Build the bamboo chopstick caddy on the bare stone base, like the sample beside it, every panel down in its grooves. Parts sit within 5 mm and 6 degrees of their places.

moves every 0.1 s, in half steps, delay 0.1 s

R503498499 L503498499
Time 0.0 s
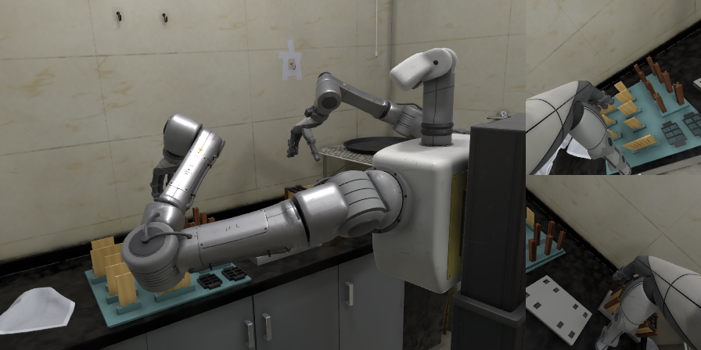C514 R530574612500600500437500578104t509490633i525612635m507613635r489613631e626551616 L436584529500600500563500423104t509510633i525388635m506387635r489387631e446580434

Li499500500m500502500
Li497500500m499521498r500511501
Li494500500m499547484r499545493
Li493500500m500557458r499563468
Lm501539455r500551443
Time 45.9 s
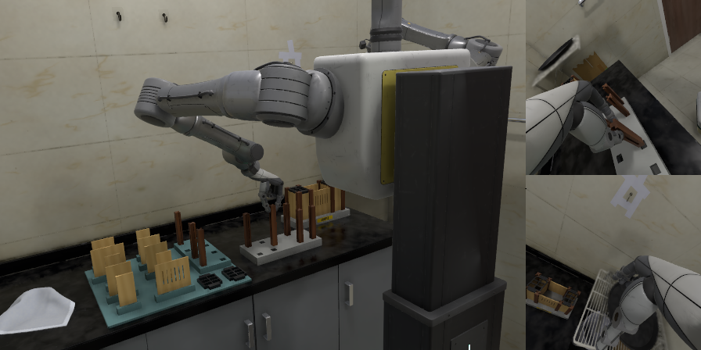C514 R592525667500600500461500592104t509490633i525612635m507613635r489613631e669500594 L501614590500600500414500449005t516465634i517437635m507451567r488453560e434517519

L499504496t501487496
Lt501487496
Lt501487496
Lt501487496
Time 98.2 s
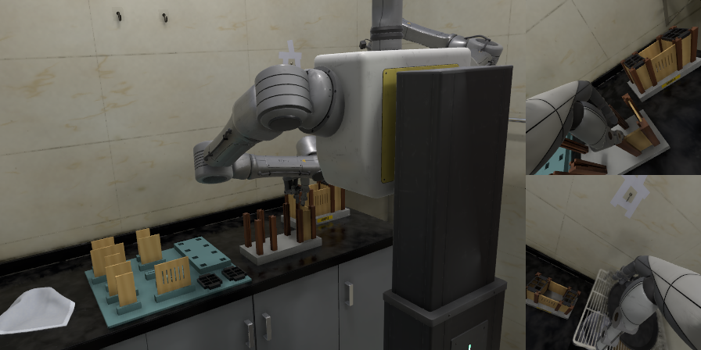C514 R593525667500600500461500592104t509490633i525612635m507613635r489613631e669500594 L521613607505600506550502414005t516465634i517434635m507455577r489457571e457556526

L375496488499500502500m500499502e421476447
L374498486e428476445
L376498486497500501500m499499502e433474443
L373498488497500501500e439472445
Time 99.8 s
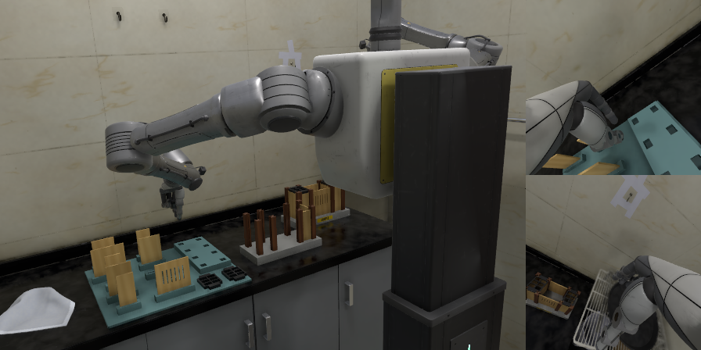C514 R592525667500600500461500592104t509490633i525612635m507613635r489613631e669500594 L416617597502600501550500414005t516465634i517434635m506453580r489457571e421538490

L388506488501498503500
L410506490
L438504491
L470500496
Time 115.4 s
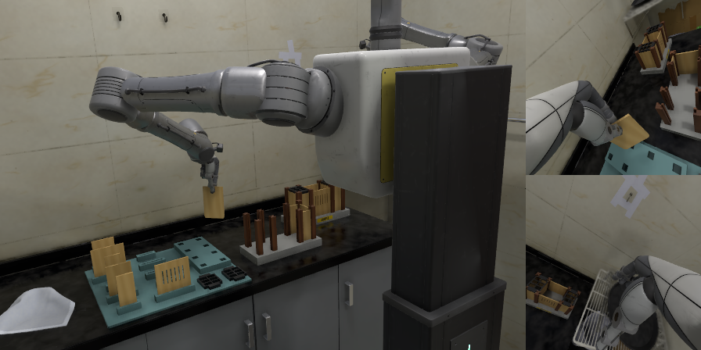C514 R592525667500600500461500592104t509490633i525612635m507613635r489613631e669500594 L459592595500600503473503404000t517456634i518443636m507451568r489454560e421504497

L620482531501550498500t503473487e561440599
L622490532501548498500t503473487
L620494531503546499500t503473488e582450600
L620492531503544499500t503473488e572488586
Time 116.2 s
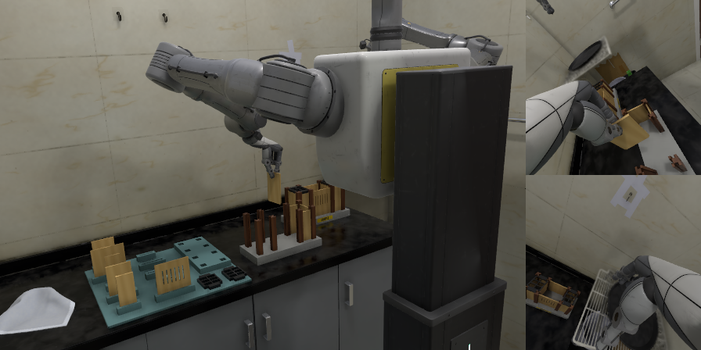C514 R593525667500600500461500592104t509490633i525612635m507613635r489613631e669500594 L507588609505600503421506439000t517456634i518443636m507451568r489454560e443496528

L552506510501514498500t503473487e530536529
L527514503t503473488
L506518500t503473488
L498514495t503473488
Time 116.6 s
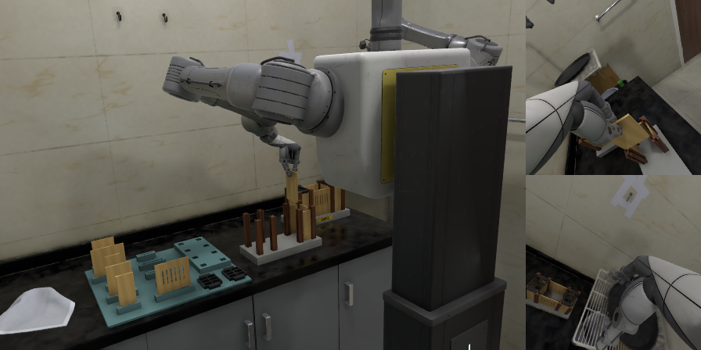C514 R593525667500600500461500592104t509490633i525612635m507613635r489613631e669500594 L520589613506600503414506449000t517456634i518443636m507451568r489454560e450503534

Lt503473488
L499498497t503473487
Lt503473487
L501500496t503473487
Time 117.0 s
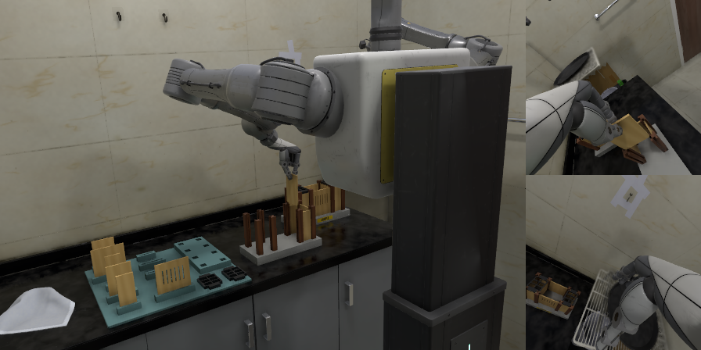C514 R592525667500600500461500592104t509490633i525612635m507613635r489613631e669500594 L520591613506600503414506449000t517456634i518443636m507451568r489454560e450505535

L498504495503498499500t503473488
L495508496503494497500t503473488
L495510496t503473488
L499512496t503473488
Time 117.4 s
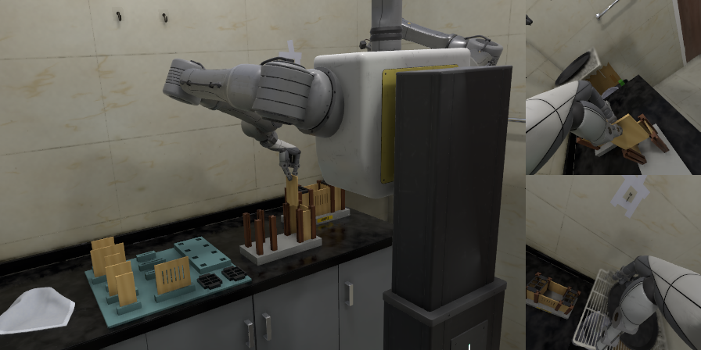C514 R593525667500600500461500592104t509490633i525612635m507613635r489613631e669500594 L519593613507600504416508447000t517457634i518443636m507451568r489454560e449505534

L501518496t503473487
L501520496t503473487
L499512496t503473487
Lt503473488
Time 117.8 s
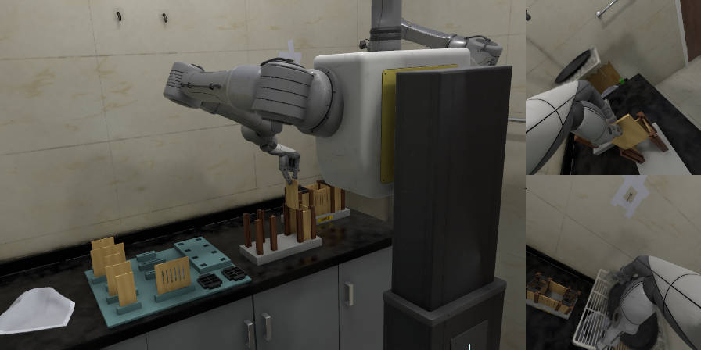C514 R593525667500600500461500592104t509490633i525612635m507613635r489613631e669500594 L519597613507600504416508447000t517456634i518443636m507451568r489454560e450507535

Lt503473488
Lt503473488
Lt503473488
Lt503473487
Lt503473487
L499498496t503473487
Lt502473488
Lt502473488
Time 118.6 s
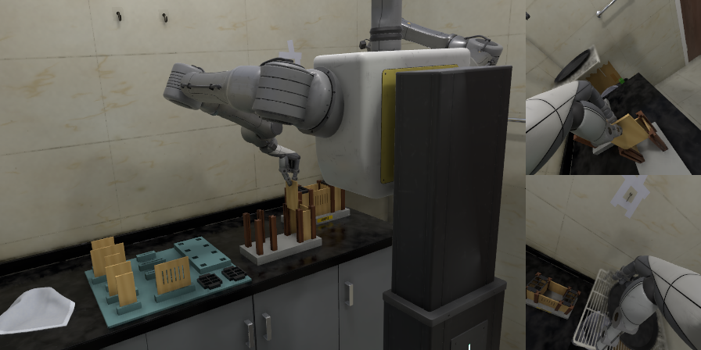C514 R593525667500600500461500592104t509490633i525612635m507613635r489613631e669500594 L519597613507600504416508447000t517456634i518443636m507451568r489454560e450507535

Lt502473488
Lt502473488
L499508496t502473487
L499524496t502473487
L499546496t502473488e510536508
L501566498t502473488e519546513
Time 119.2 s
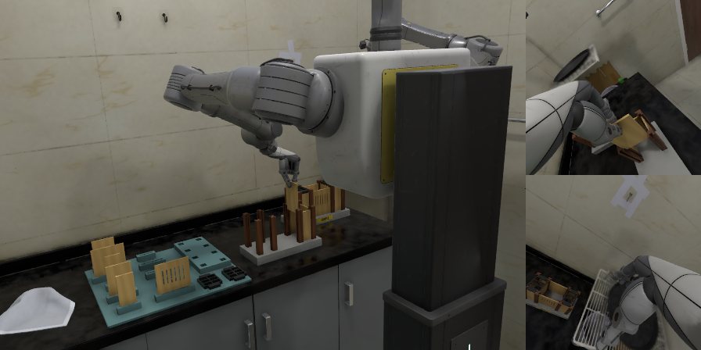C514 R593525667500600500461500592104t509490633i525612635m507613635r489613631e669500594 L519600613507600504416508446000t517457634i518443636m507451568r489454560e450509535

L501578496t502473488e516562508
L501578496t502473488e517566506
L499570496t502473488e516562503
L499552496t502473487e514552503
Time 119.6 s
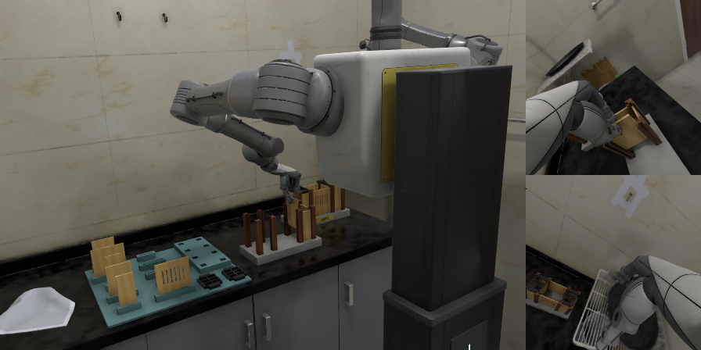C514 R593525667500600500461500592104t509490633i525612635m507613635r489613631e669499594 L519615613507600504416508447000t517457634i518443636m507451568r489454560e453520537

L499534496t502473487e509536499
L501518496t502473488e508524501
L501510496t502473488e506518500
Lt502473488e503512499
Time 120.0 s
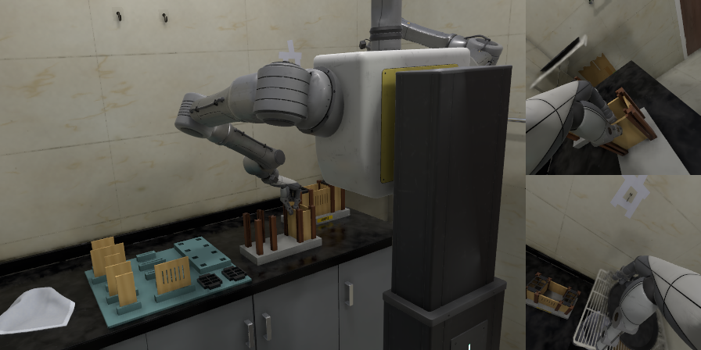C514 R592525667500600500461500592104t509490633i525612635m507613635r489613631e669500594 L519624613507600504416508447000t517457634i518443636m507451568r489454560e455527537

L499498497t502473488
Lt502473488
Lt502473488
Lt501486495i503514494
L499500496t500499500i500501500
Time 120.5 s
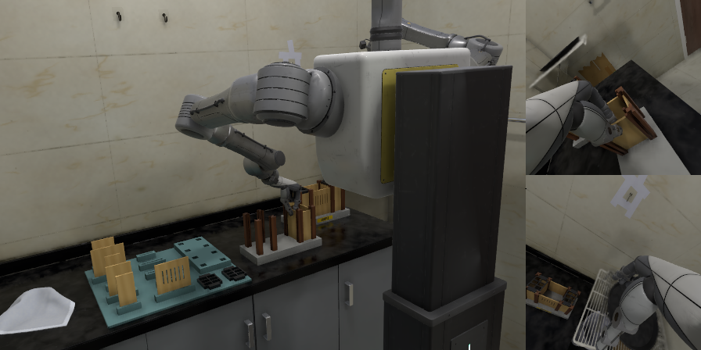C514 R593525667500600500461500592104t509490633i525612635m507613635r489613631e669500594 L519625613507600504416508447000t517457634i518443636m507451568r489454560e455528537

Lt500501500i499500500
Li499500500
L501498498t500501499i500500499
L501496496i500499499
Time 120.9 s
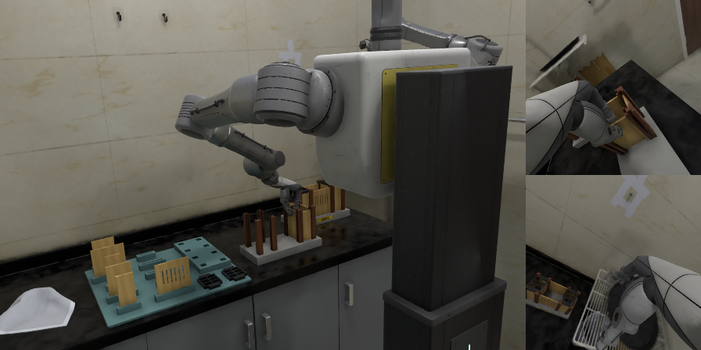C514 R593525667500600500461500592104t509490633i525612635m507613635r489613631e669500594 L519625613507600504416508447000t517459634i517441636m507451568r489454560e455528537

L501494496t499504500i499495499m500500501r500500501
L499492496t499507500i499492499m500499504r500502505
L499482496t499505500i499494500m500500505r500503507
L499466496m500501505r500502507
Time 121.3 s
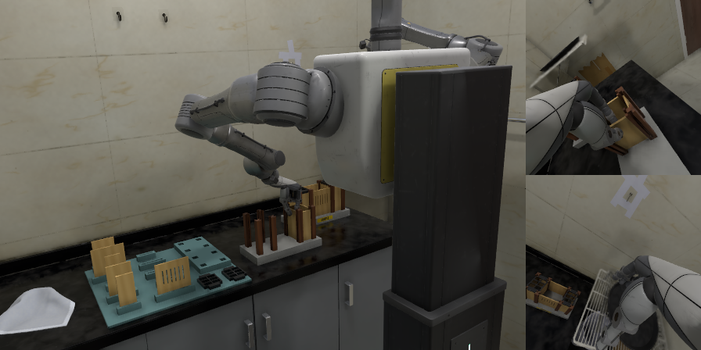C514 R593525667500600500461500592104t509490633i525612635m507613635r489613631e669500594 L519624613507600504416508446003t516463634i517437635m507451570r489454562e455528537

L496452492500498500500m500501504r500501506
L489448483500496500500m500502505
L471456473499490502500
L455474459499484502500m500501504e467448478
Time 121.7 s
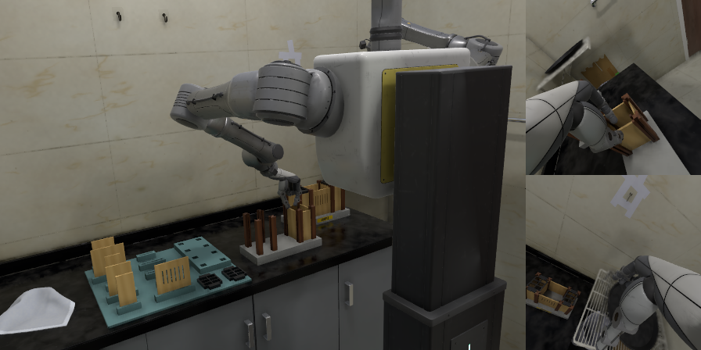C514 R593525667500600500461500592104t509490633i525612635m507613635r489613631e669500594 L517615611507600504417508445006t516465634i517433635m507453577r489457571e451515535

L447488446500480500500e433506443
L434496428498472499500m499499502
L417500416498464499500
L407500415500456500500
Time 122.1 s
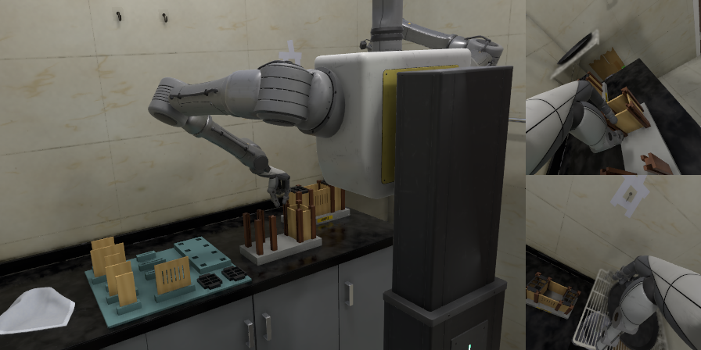C514 R592525667500600500461500592104t509490633i525612635m507613635r489613631e669500594 L504612599505600504428506431006t516465634i517433635m507453580r489457571e432524515

L407500415497452501500
L407500415497452501500
L407502415497450501500
L407506415497448501500e470530379
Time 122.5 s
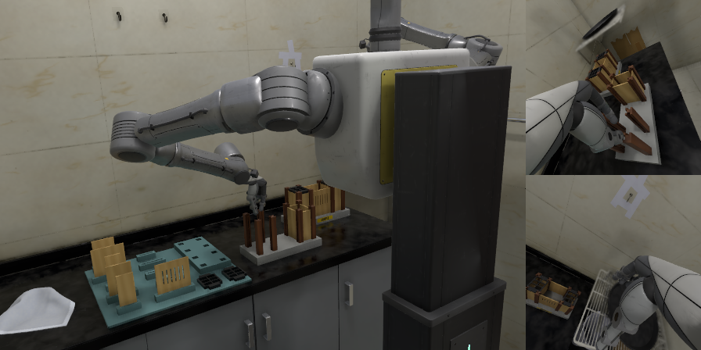C514 R592525667500600500461500592104t509490633i525612635m507613635r489613631e669500594 L487612584503600505451506413006t516465634i517433635m506453580r489457571e422534493

L404510416497446501500
L404512416496446501500
L404516416496446501500
L404516416495448502500
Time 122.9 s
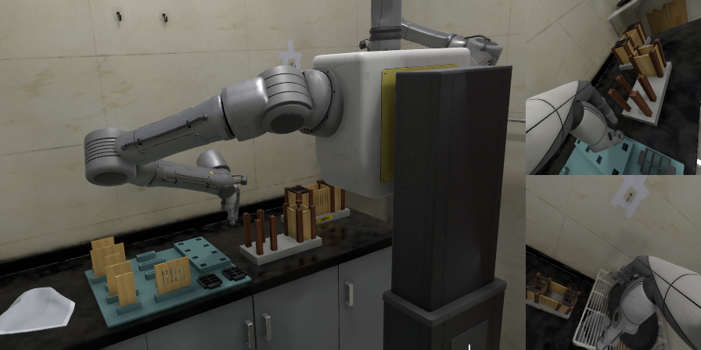C514 R592525667500600500461500592104t509490633i525612635m507613635r489613631e669500594 L465613564501600503493504400006t516465634i517433635m506453580r489457571e417540462

L405516414495450502500e497492410
L405516414497454501500e501482418
L406516417497456501500e502478420
L408516417496460501500e504474427
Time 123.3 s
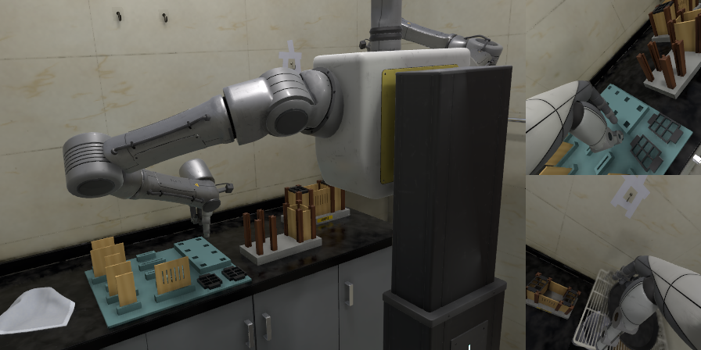C514 R592525667500600500461500592104t509490633i525612635m507613635r489613631e669500594 L446617546500600502528502404006t516465634i517433635m506453580r489457571e417537443

L414514424497464501500e505472438
L431512438498474499500
L452508456498484499500
L473504474499492502500
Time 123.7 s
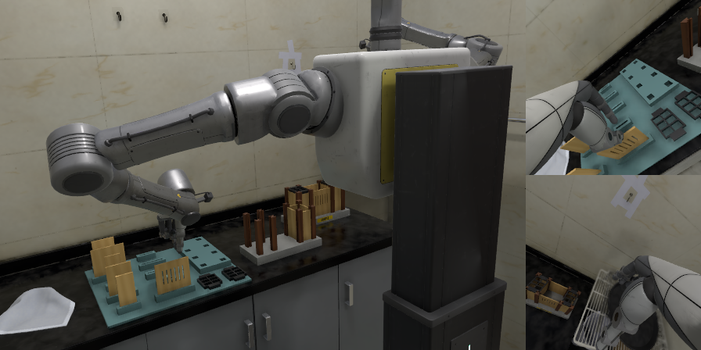C514 R592525667500600500461500592104t509490633i525612635m507613635r489613631e669500594 L429619532501600500549500413006t516465634i517433635m506453580r489457571e418531432

L491500488499496502500
L501498498
hold
hold
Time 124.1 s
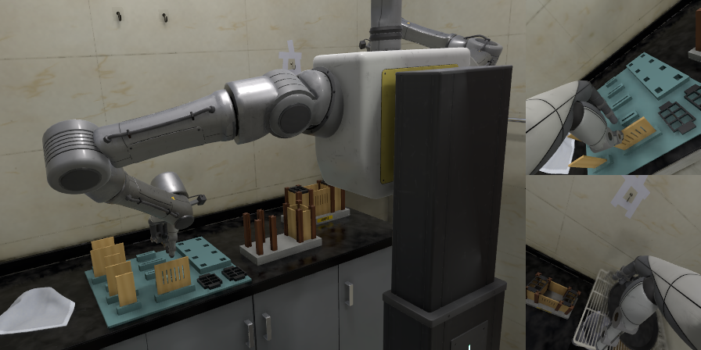C514 R592525667500600500461500592104t509490633i525612635m507613635r489613631e669500594 L427620530500600499551500414006t516465634i517433635m506453580r489457571e418531431

hold
hold
L500500500
hold
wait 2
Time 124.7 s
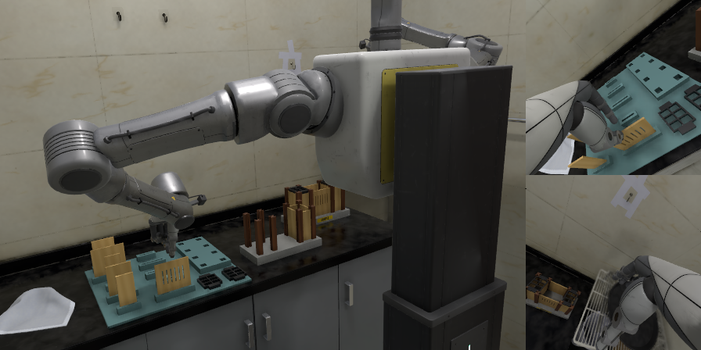C514 R592525667500600500461500592104t509490633i525612635m507613635r489613631e669500594 L427620530500600499551499414006t516465634i517433635m506453580r489457571e418531431

L503514499
L503532497503500499500
L501542496t500497501i500504501
L501542498
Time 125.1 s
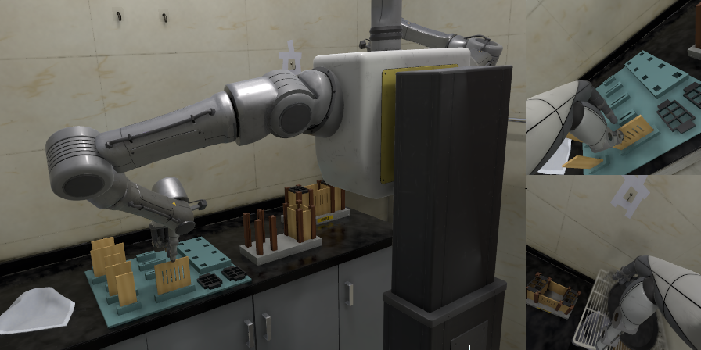C514 R592525667500600500461500592104t509490633i525612635m507613635r489613631e669500594 L428625530500600500551500414006t516465634i517434635m506453580r489457571e419534431

L501526498t501496500i501505500
L501510498t501495500i501507500
Lt501495500i501507500
Lt501496500i501506499
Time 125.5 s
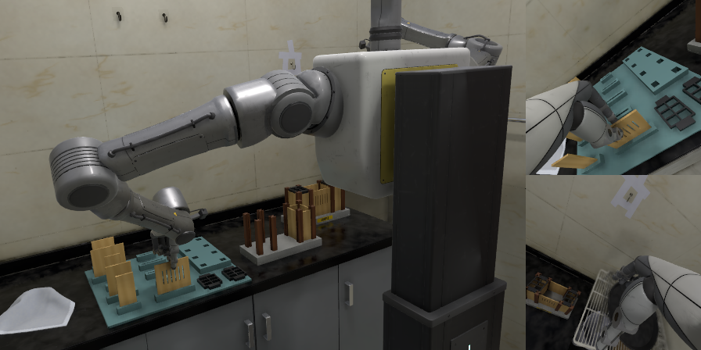C514 R592525667500600500461500592104t509490633i525612635m507613635r489613631e669500594 L427629530500600500551500414000t517460634i517440637m506453580r489457571e420538431

Lt500499500
Lt501489496i502513495m500500498r500500499
L501494498t502478491i504523490m501500496r500500497
L501476498t503471487i505529486
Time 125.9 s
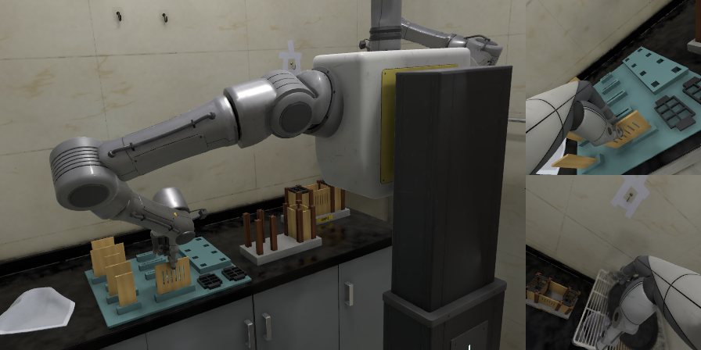C514 R592525667500600500461500592104t509490633i525612635m507613635r489613631e669500594 L427629530500600500551500414000t517459635i518444636m506453579r489457570e420539431

L504454499t503472487m500500497r500500497
L518442510t503472487m500500497r500500497
L536438525t503472487i505528486m500500497r500500497
L558440546t503473488m500500497r500499497e488500547
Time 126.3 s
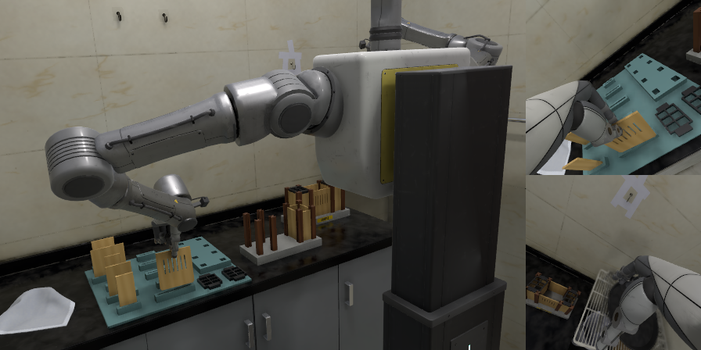C514 R592525667500600500461500592104t509490633i525612635m507613635r489613631e669500594 L430620532500600501551500414000t517457634i518444636m507453575r489457566e419534431

L579440559501500503500t503473488m500500497r500499497e489518568
L587440566t503473488m500500497r500499497e492528584
L589440567502502501500t503473488m500500497e498532592
L590442565502502501500t503473488m500500497r500499498e501532600
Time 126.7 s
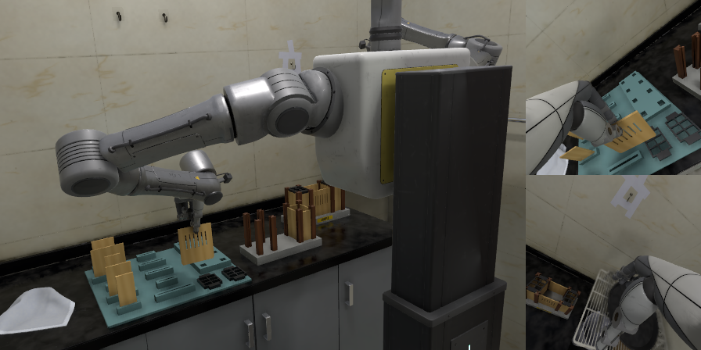C514 R592525667500600500461500592104t509490633i525612635m507613635r489613631e669500594 L446607545499600501551502414000t517457634i518444636m507453571r489456562e417536444

L590442565502500501500t503473488m500499498
L590440565502500501500t503473488m500499498r500498499
L587442566502500501500t503473488m500499499
L590452570504500501500t503473488e531520629
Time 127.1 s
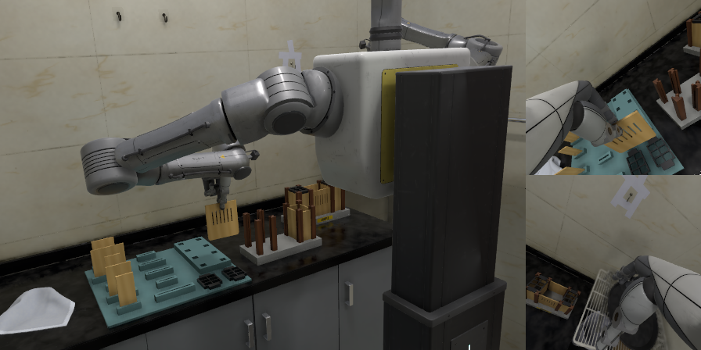C514 R592525667500600500461500592104t509490633i525612635m507613635r489613631e669500594 L467594561499600503551503414000t517457634i518444636m507452568r489454560e419545472

L594464571t503473488e542518633
L598476572t503473488e555520629
L598486572502500501500t503473488e565522622
L598492572504500501500t503473488e572518614
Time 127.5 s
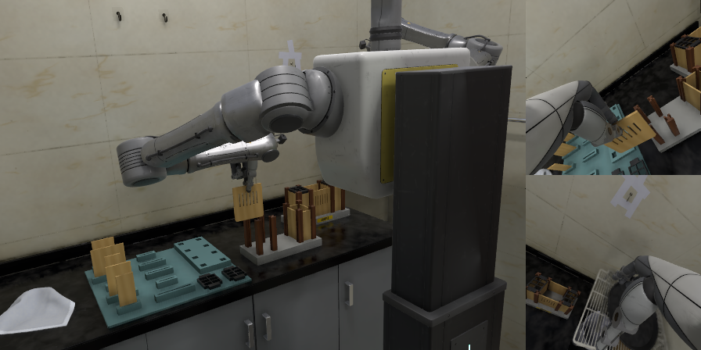C514 R593525667500600500461500592104t509490633i525612635m507613635r489613631e669500594 L487588578498600504551505414000t517457634i518444636m507451568r489453560e430549500

L598492572t503473488e577514607
L593492568t503473488e579508595
L585494561502500501500t503473488e574504579
L565500546t503473488e559502556
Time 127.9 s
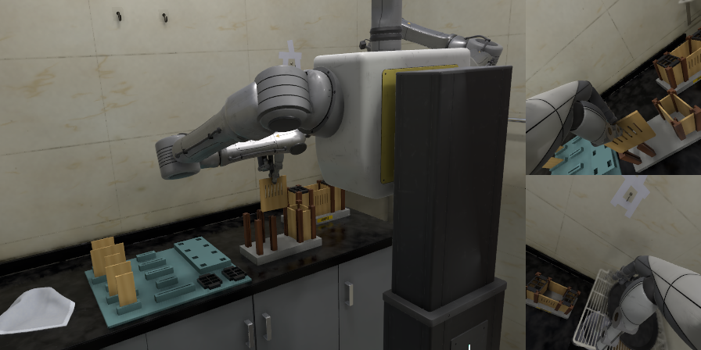C514 R593525667500600500461500592104t509490633i525612635m507613635r489613631e669500594 L505587591497600505551506414000t517457634i518444636m507451568r489453560e443551517

L541506529t503473488
L517514512503502499500t503473488
L502520501t503473488
L498514495t503473488
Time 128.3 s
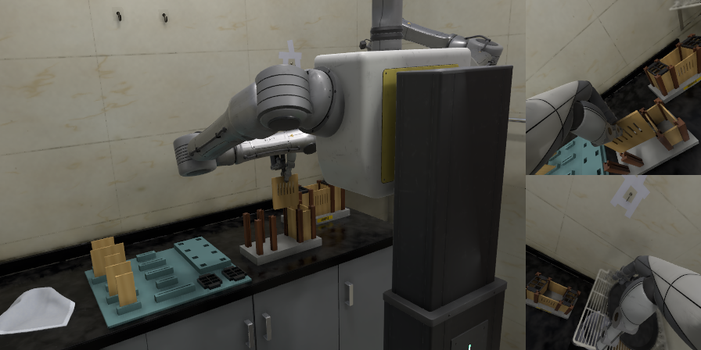C514 R593525667500600500461500592104t509490633i525612635m507613635r489613631e669500594 L513590598497600506551506414000t517457634i518444636m507451568r489453560e452551526

Lt503473488
L499498497502500501500t503473488
Lt503473488
Lt503473488
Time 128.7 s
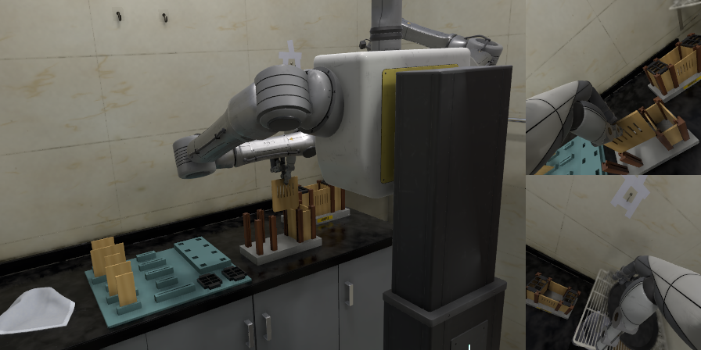C514 R593525667500600500461500592104t509490633i525612635m507613635r489613631e669500594 L513591597497600507551507414000t517457634i518444636m507451568r489453560e452553525

Lt503473488
Lt503473488
Lt503473488
L498498495t503473488
Lt503473488
Lt503473488
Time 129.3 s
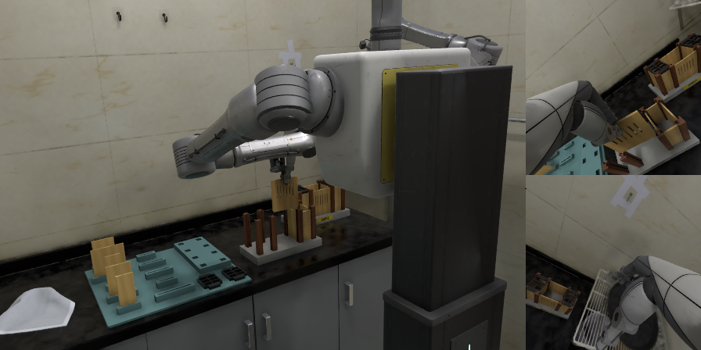C514 R593525667500600500461500592104t509490633i525612635m507613635r489613631e669500594 L512591597497600507551507414000t517457634i518444636m507451568r489453560e452553524

Lt503473488
Lt503473488
L501500498502496501500t503473488
L501506496504488499500t503473488
L502508494506488500500t503473488
Lt503473488
